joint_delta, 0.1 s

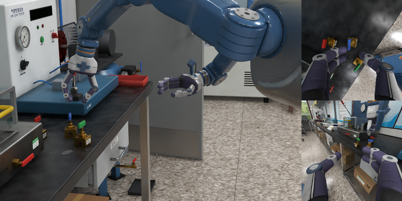R joints 92 -5 48 84 -87 -54, 625 50 131, -11 99 -12, 99 13 10, 51, tips 0 -34 145, 12 34 146, -12 34 146. L joints 115 8 54 -16 -49 66, 725 346 136, 17 18 -97, -41 -88 -23, 29, tips 0 26 144, 12 -20 145, -12 -20 145. Torso joints 789. Camera -739 1009 561, 81 -53 -27, -55 -84 -2

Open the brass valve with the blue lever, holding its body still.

R480478537600507489506t500496500i500503500m500503500 L457503437500507474482t500485496i500509498m500509498
